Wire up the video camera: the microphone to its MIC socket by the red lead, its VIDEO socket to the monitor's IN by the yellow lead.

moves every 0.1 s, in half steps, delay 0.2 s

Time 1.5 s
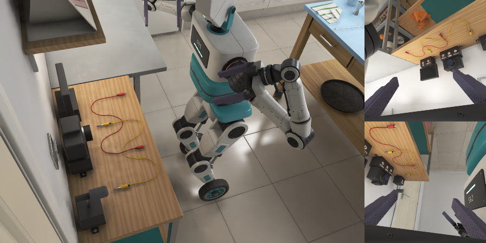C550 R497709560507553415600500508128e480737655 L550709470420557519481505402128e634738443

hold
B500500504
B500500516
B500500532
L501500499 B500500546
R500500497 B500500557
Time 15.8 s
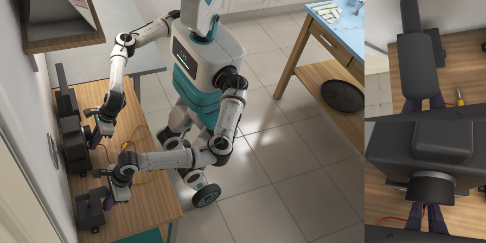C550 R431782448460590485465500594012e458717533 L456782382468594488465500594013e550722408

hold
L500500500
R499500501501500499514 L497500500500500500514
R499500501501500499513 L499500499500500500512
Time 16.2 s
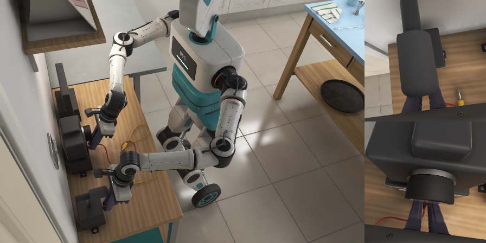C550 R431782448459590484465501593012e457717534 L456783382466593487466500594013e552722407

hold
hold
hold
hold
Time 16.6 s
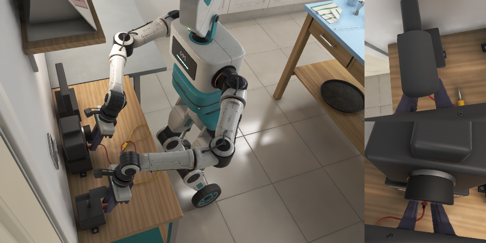C550 R431782448460590484464500593025e457717533 L456783382466593488466500594027e552722408

R503496500 L501498501
R515480505 L507490504
R531462512500498500500 L514478506
R544454516501490499500 L521468508
R551458518504478496506 L525464512
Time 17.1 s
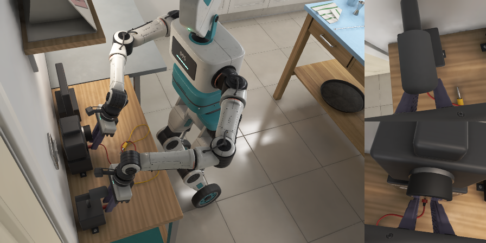C550 R433780448459590484464500593025e457716534 L457781383466593487466500594025e553722407

R548472515506470494500 L526466519e526480495
R544488514506468494510 L525470526500500500507
R542496512506466494500 L520482536
R542500512506466494513 L516492543500500500512
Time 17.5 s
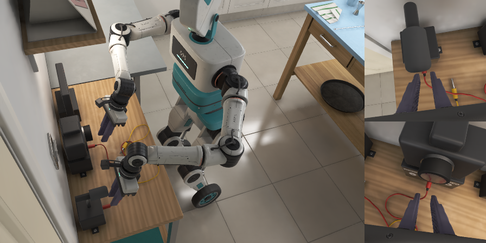C550 R443772452465591480449499586025e453709539 L462773386466593487465500594025e558719406

R542498512504466496500 L513494546
R541500514503464497500 L512498547501500501500
R538506511503464497500 L512502547501500501500
R534516509503466497500 L510510545501500501500
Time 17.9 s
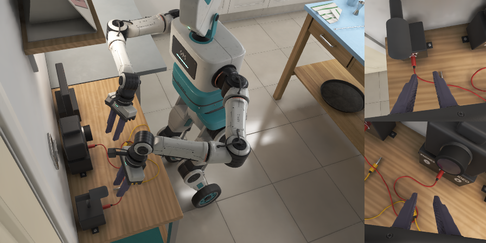C550 R453771455473593475428498569038e450709543 L466771395466593487465501594037e563718406

R527524508500466497500 L506522538
R524528508500466497500 L504532533499500501500
R520528506500470497500 L502534526
R515526505499476499500 L502530517501500501500
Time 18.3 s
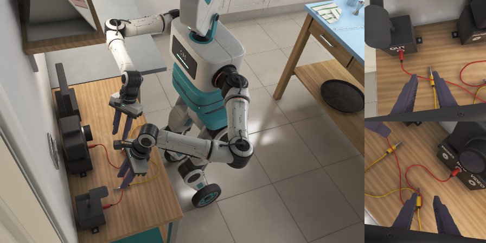C550 R460775457482594470412499548038e446711547 L468775404464592487465500594037e566719406

R511520503500484500500 L500522511
R508514503500490500500 L500514508
R506508500500494500500
hold
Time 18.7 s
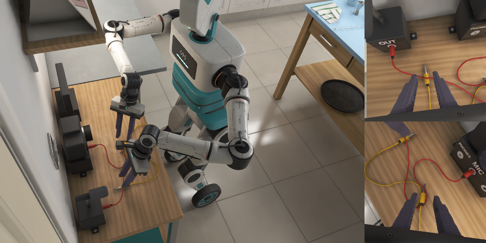C550 R463780458488594467405499533038e444715550 L468780408464592487465500594037e567721405

R500500500 L500500500
hold
R500500500500502500480 L499502499500500500494
R500506500 L486510494
R501516499499504499500 L473518490500500500490
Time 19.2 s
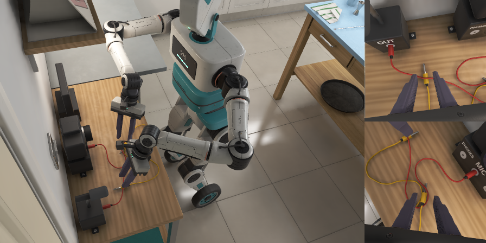C550 R463781458489594467405499531038e444715550 L468781408464592487465500594037e567721405

R502520496499506499500 L469524488
R502520496499506501500 L472528488
R501520499499504501500 L480534491499498501500
R500522500500504500500 L494538497
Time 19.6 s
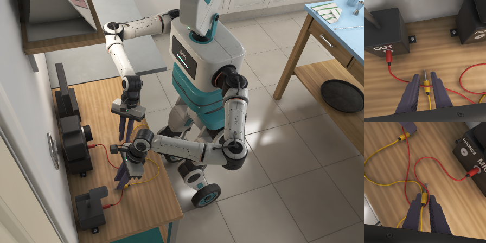C550 R463784457488593467406500534018e444717550 L463785406464592487465500594027e562722406

R500520500 L514528506
R501520499 L531514512
R500516500 L534506512
R500512500 L527502510
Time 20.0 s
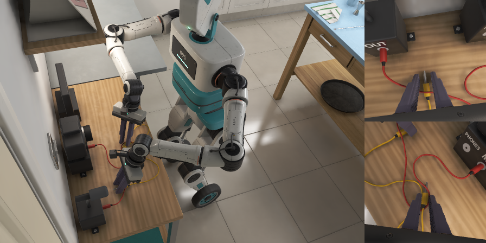C550 R464789457487593467407500537018e445719549 L463792406464592486464500593027e561725406

R499508501 L517502506
R500506500 L511500503
hold
L501500501
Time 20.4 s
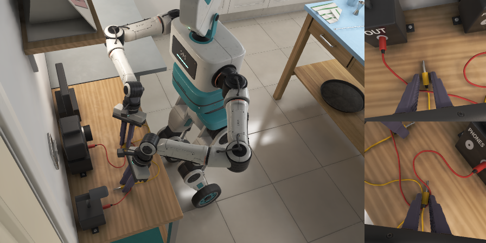C550 R464791457487593467407500537018e445720549 L468792408463592486464500593027e567725406

R499500501500500500482 L500500500500500500474
hold
R500500500
hold
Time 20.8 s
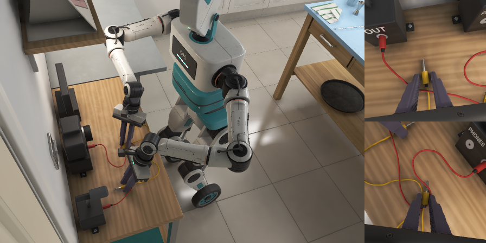C550 R463791457487593467407500537018e445720549 L469792408463592486464500593027e567725406

hold
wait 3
R503494509 L499494501
R507488519 L498486504
R511488529 L498476504
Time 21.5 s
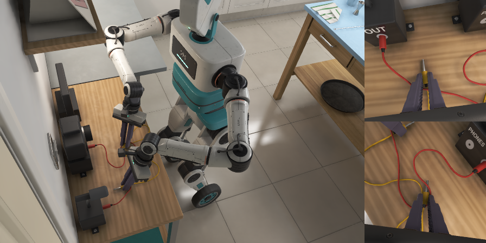C550 R464791457487593467407500537012e445720549 L469792408463592486464500593012e567725406

R513490534 L498472504
R513490537 L497474508e493484498
R516490537 L494478514
R514490531 L495480513
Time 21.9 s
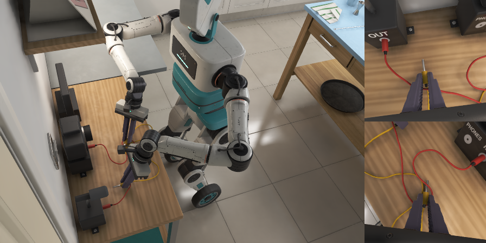C550 R466789463486593466407500537012e443719553 L468788409463592486464500593012e567724405

R508488523 L497484511
R505494511
hold
R500500500
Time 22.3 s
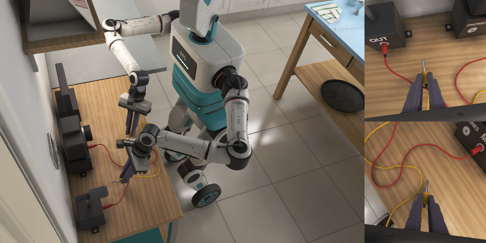C550 R468787470486593466407500537012e441717557 L467783412463592486464500593012e566721406

hold
R500496503 L500498503
R497482514500504500500 L498488516
R491466528501508499500 L492480532
R479466539503518497500 L482482553499500499500
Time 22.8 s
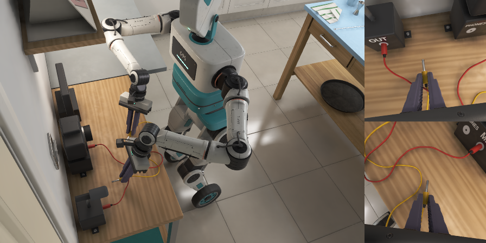C550 R469786470487593467407500537012e440717558 L467783412463592486464500593012e566721405

R467478546503528497500 L472488566
R449488554503534497500 L465494570
R435494562503534497500 L465498570
R428498566501532499500 L463500569
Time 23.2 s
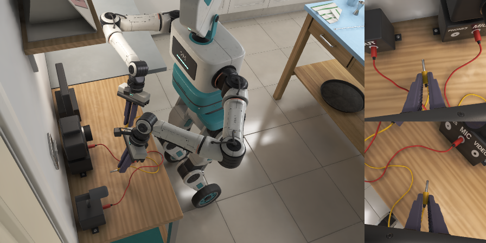C550 R464780478484594470413501549012e438713564 L464780423464592485464501593012e559720406

R425500569503530500500 L463500569
R424500568501530501500 L462500570
R424500568501530501500 L465500570
R425500569501530501500 L465502570
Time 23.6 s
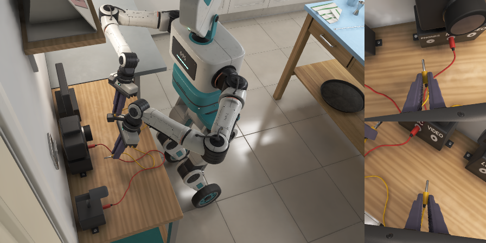C550 R449779492478594475427501569012e435713578 L456779438464592485464501593012e545720410

R426500568501532501500 L463502569
R428500561500532503500 L460502566e437494538
R431502555498532504500 L456504561e440496541
R440508541498526504500 L455510546503502500500e450502537
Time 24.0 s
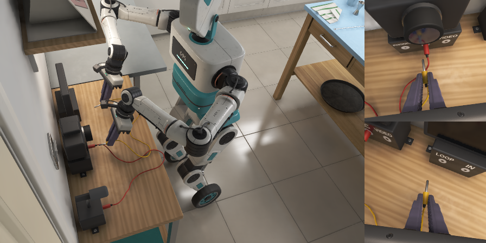C550 R432779507472594481445500584012e435713593 L448780453464592485464501593012e531719416

R449514527499520501500 L460514527e463508530
R462510512 L467510512e476504521
R476510507501504501500 L480508505
R486504503 L490502501
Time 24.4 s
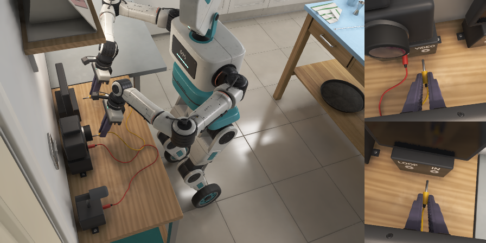C550 R419780517467594486463501593012e435714601 L438781463465593486465500594012e520719424

L497502500499500501500
hold
hold
hold
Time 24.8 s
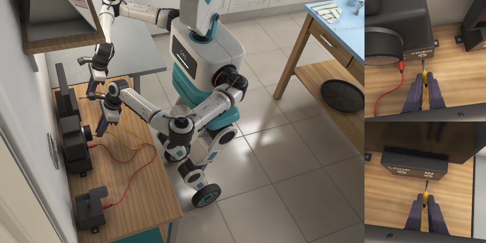C550 R415782517467593487465500594012e435715601 L435783464464592486465500594012e518720426

R499498499500498500500 L499498501500498500500
R496498498499496501500 L493498501
R492498497 L490498498
R489500497 L490500496
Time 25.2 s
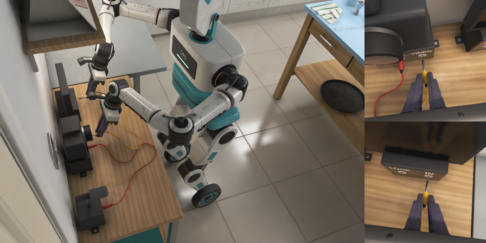C550 R415782517467593487464500593012e435715601 L435783464464592486464500593012e518720426

R490500496 L490500496
R490500496 L490500496
R489500497 L489500497
R489500497 L490500498
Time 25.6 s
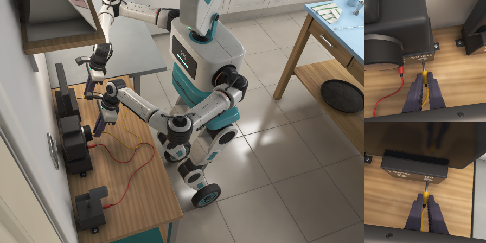C550 R413782516466593486463500593012e435715601 L433782463464592486464500593012e517720427

R489500494 L489500497
R489500494 L489500497501500501500
R490500496 L489500497
R489500494 L487498495
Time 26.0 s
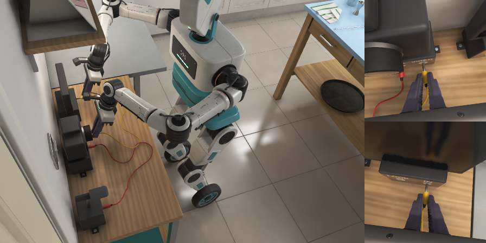C550 R411782516467593487463500593012e435715600 L431783462464592485464501593012e516720428

R486500494 L486500494
R485500493 L485500495
R485500493 L485500495
R483500491 L483500494
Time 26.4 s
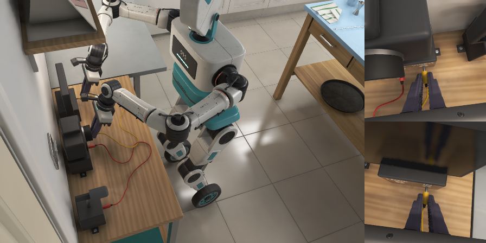C550 R409782515467593487463500593012e435715599 L429783462464592486464500593012e515720429

R480500491 L479500492
R478498491 L478500491
R473498490 L476500492498500504500
R473498490 L476500492
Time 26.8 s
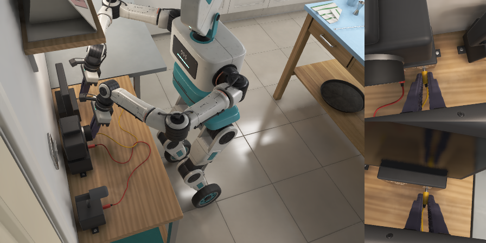C550 R408782515468594487463500593012e435715598 L428783461465593486464500593012e514720430

R475498491 L478498491
R479498492
hold
hold
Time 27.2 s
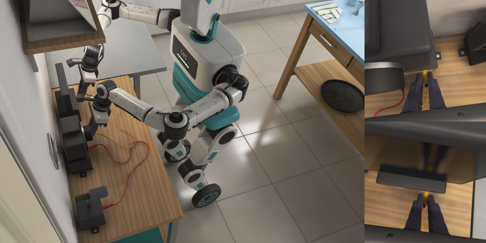C550 R406782514468594487463500593012e435715597 L426783461466593486464500593012e513720431

R494498497 L493498498
R503498500 L501498501
R504498502 L504498502
hold
hold
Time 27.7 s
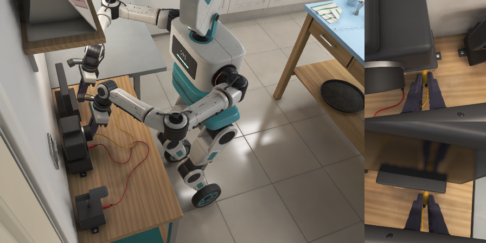C550 R406782514467593487463500593012e435715598 L426783461464592486463500593012e514720430

L501498501
R500498500500500500515 L499498501500500500514
R500498500500500500513 L499498501500500500513
hold
hold
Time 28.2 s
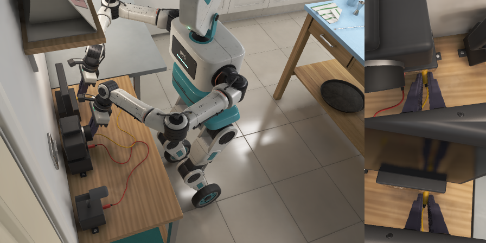C550 R406782514466593486463500593012e435715598 L426783461464592486463500593012e514720430

hold
hold
R501496501 L503498500
R513482505 L514482503
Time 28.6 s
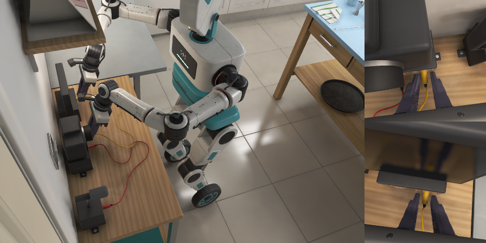C550 R406782514466593486463500593025e435715598 L426782461464592486464500593025e514720430

R525464509 L527464508
R538448516 L542446512
R549440522500500500512 L555438514500500500513
R557442528 L566440508
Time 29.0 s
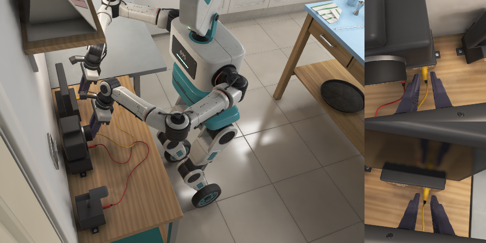C550 R409778515466593486463500593025e435714599 L429779462464592486464500593025e515718429

R562446530501500499524 L572448503500500497524
R563450531 L575450500
R562454532501500499532 L574454499501500499532
R556460529 L565460499
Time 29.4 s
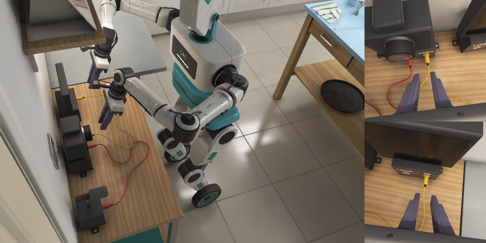C550 R421765520466593486463501593025e437708605 L442766464463592486464500593025e522711423

R545468524 L554468498500500497503
R532478516 L538478499
R521488510 L524486499
R510494504
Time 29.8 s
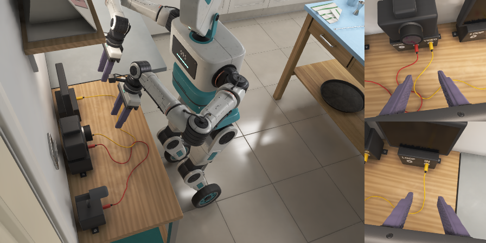C550 R433756527466593486463500593057e439704609 L457757463463592486464500593060e531707418

R503498500500500500503
hold
hold
hold
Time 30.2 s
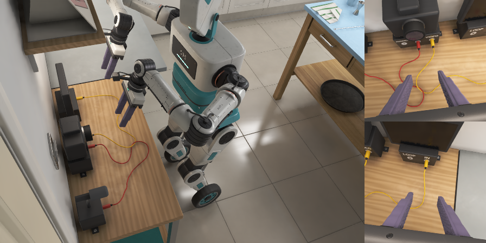C550 R435754528466593486463500593057e439703609 L460755463464592486464500593060e533706417

hold
hold
hold
hold
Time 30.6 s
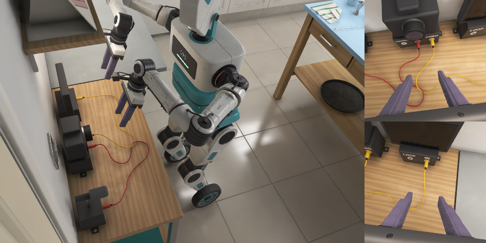C550 R435754528466593486463500593060e439703609 L460755463464592486464500593060e533706417

hold
hold
hold
hold
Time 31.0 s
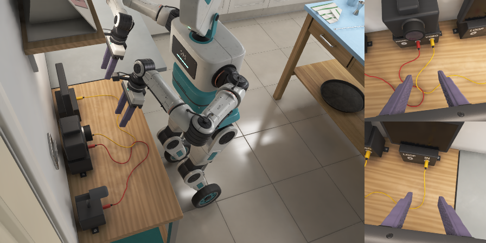C550 R435754528466593486463500593060e439703609 L460755463464592486464500593060e532706417

hold
hold
hold
hold
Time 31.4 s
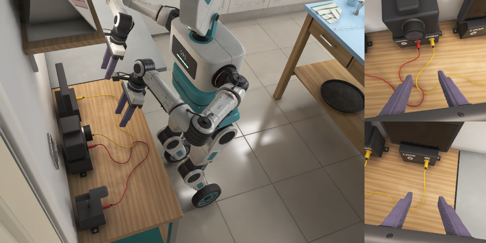C550 R435754528466593486463500593060e439703609 L460755463464592486464500593060e532706417

done
